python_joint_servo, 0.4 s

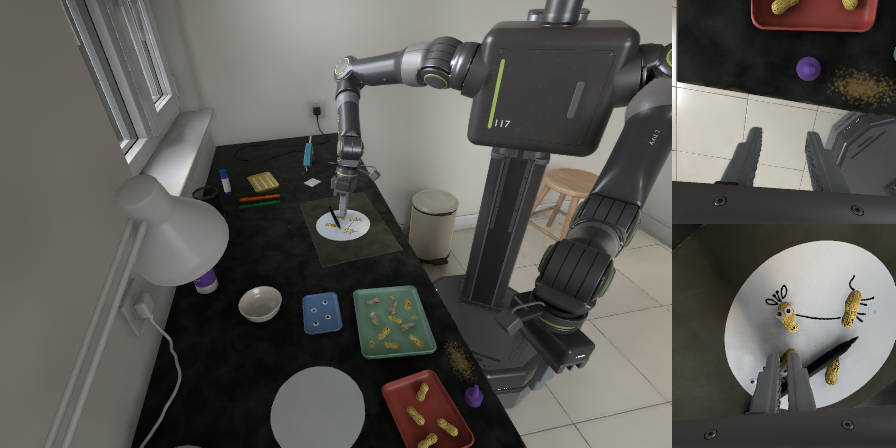R joints -48 71 126 40 -52 -68, 211 -475 20, 20 -7 -98, 97 17 19, 6. L joints 51 -9 61 0 -106 148, 638 54 103, 6 -3 -100, -76 -65 -2, 39. Torso joints 691. Camera 1056 -58 632, -73 -38 -57, -43 90 -5
right.servo_j([-0.835, 1.235, 2.199, 0.698, -0.910, -1.179])
right.gripper.move(0.006)
left.servo_j([0.892, -0.151, 1.063, 0.007, -1.849, 2.582])
left.gripper.move(0.039)
torso.move(0.691)

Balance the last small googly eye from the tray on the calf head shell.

right.servo_j([-0.832, 1.233, 2.198, 0.702, -0.912, -1.182])
right.gripper.move(0.011)
